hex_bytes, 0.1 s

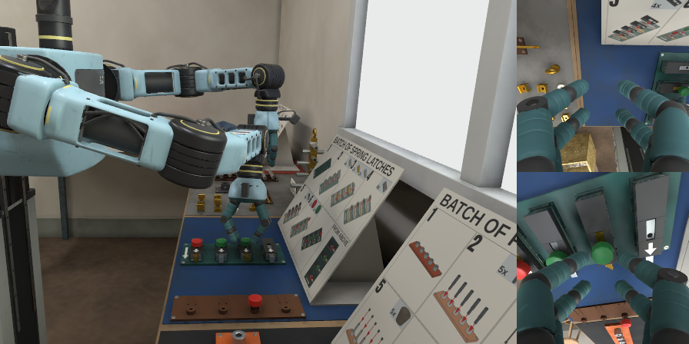R -15 360 862, -3 97 -24, 99 0 -14, 29, tips 19 -22 131, 19 23 131, -19 22 131, -19 -22 131. L 26 229 1093, 0 100 -1, 10 -1 -99, 30, tips 19 23 131, 19 -23 131, -19 -23 131, -19 23 131. Base. Camera 419, 1 24 97, 100 -4 0

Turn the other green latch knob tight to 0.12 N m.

80F82F81E75A807573BE4800800800800800800800800800800800800800800800800800800BB7800800800800800800800800800800800800800800800
